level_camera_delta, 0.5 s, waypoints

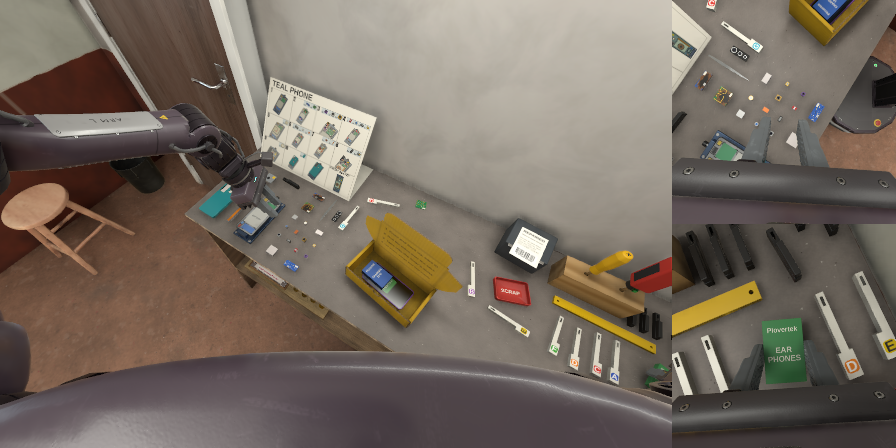R 782 745 28, 35 89 28, 63 0 -77, 44. L -166 582 425, 42 91 -4, -9 0 -100, 29. Base. Head 0 57. Camera 1580, 0 84 54, 100 0 0

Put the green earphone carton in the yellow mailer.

R413447507501477501498 L499500500 B500500500 E501500
